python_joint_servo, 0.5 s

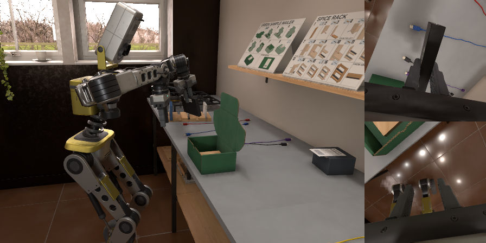R joints 111 55 -92 127 103 -93 72, 349 -185 192, 10 0 -99, 1 -100 0, 45. L joints 107 43 -87 118 93 -103 26, 403 174 214, 22 17 -96, 71 65 27, 18. Torso joints 351. Base. Camera 589 -1244 511, -15 95 -28, 99 16 1
right.servo_j([1.931, 0.960, -1.608, 2.224, 1.793, -1.615, 1.259])
right.gripper.move(0.045)
left.servo_j([1.865, 0.754, -1.515, 2.056, 1.619, -1.800, 0.446])
left.gripper.move(0.018)
torso.move(0.351)
base.move(0.000, 0.000, 0.000)

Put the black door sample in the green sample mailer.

right.servo_j([1.932, 0.961, -1.606, 2.224, 1.795, -1.616, 1.259])
left.servo_j([1.929, 0.668, -1.583, 2.052, 1.641, -1.763, 0.578])
left.gripper.move(0.000)
torso.move(0.350)
